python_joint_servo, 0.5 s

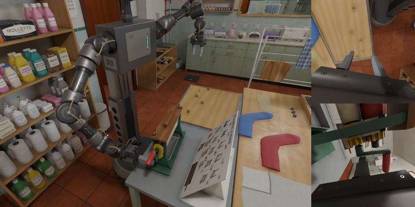R joints 18 54 -77 79 55 8 154, 545 -413 960, 96 27 0, 0 0 100, 0. L joints 144 61 -130 140 -78 22 -119, 349 388 1232, 0 0 -100, -98 20 0, 54. Torso joints 906. Base. Camera 877 -778 1614, -52 65 -55, 79 61 -3
right.servo_j([0.314, 0.939, -1.348, 1.387, 0.953, 0.147, 2.693])
right.gripper.move(0.000)
left.servo_j([2.515, 1.066, -2.270, 2.436, -1.363, 0.386, -2.084])
left.gripper.move(0.054)
torso.move(0.906)
base.move(0.000, 0.000, 0.000)

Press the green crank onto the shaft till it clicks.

right.servo_j([0.343, 0.914, -1.386, 1.423, 0.960, 0.097, 2.649])
left.servo_j([2.515, 1.072, -2.272, 2.436, -1.365, 0.383, -2.089])
